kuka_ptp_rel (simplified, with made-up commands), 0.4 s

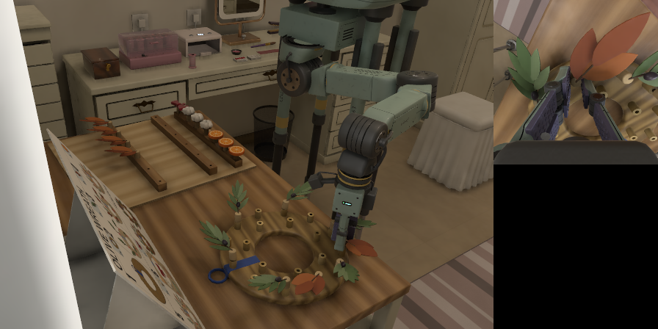R joints -92 100 87 88 80 94 73, 607 409 57, 0 1 -100, 94 35 0, 15. Torso joints 589. Base. Camera 1293 723 672, -65 -55 -52, -67 74 5

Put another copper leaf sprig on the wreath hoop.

PTP_REL {A1 0.34, A2 2.35, A3 -2.10, A4 -1.55, A5 -2.15, A6 2.41, A7 0.59}
GRIP(28.6)
